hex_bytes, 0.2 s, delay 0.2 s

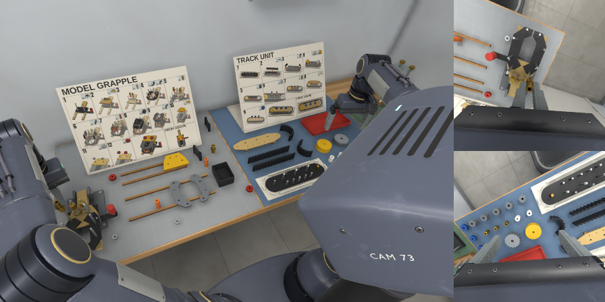R 426 588 676, 0 100 0, -100 0 -6, 110. L -412 592 357, 0 100 0, -79 0 -61, 12. Base. Camera 749, 3 73 68, 100 -4 0

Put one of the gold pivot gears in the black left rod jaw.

8008008008008008000008078018D0800800800FFF800800800
